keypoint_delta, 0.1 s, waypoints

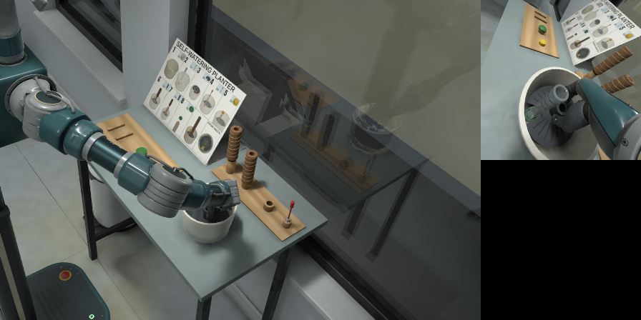R 48 1246 1094, -5 100 -1, -15 0 99, 21, tips 15 27 125, 24 63 126, 6 65 124, -10 43 56, -22 42 51. Base. Camera 1313, 8 68 73, 99 -12 0

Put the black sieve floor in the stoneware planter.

R500501500498501512502501486t500499500i500501500m500501500r500500500l500500500 B500500500
